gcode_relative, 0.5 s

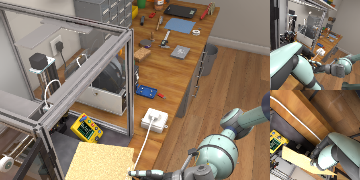R 452 -26 99, 96 21 16, 16 3 -99, 0, tips 15 41 124, 24 50 125, 6 51 124, -10 43 56. L 334 168 303, -47 -60 -65, -77 63 -2, 96, tips 15 12 123, 21 -106 124, 4 -106 125, -13 -107 122. Camera 283 348 812, 30 -69 -66, -92 -40 0

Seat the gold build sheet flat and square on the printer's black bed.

T1 G91 G1 X97.0 Y29.9 Z18.2 A-1.7 B6.9 C-10.4 S0.0
